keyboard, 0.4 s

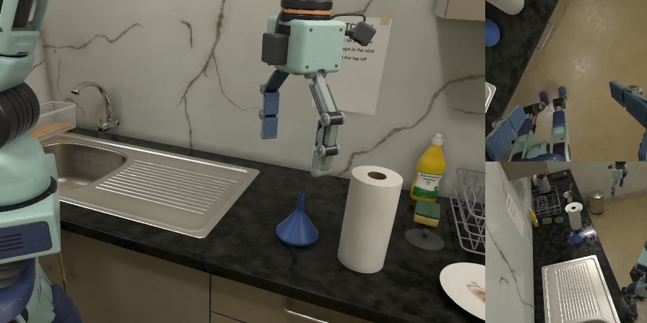R 80 209 515, 1 100 0, 41 0 -91, 133. Camera 594, 2 40 92, 100 -4 0

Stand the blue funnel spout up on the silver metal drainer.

> d15 f34 w73 i1 l2 x15
